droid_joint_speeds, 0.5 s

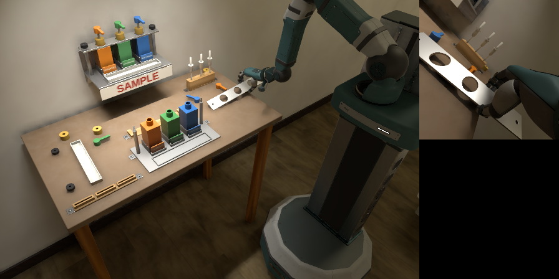R joints 88 58 118 -55 -3, 96 -553 879, -2 -38 -92, 8 -92 38, 45, tips 15 15 125, 22 76 125, 4 75 125. Torso joints 750. Base. Camera 1036 363 1720, -46 -58 -67, -79 61 2

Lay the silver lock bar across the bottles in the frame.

[0.00, 0.11, 0.00, -0.32, -0.04, 0.68, 0.000, 0.000, 0.000, 0.000, 0.000, 0.000, 0.000, 0.000, 0.000, 0.000, 0.000, 0.000, 0.000]
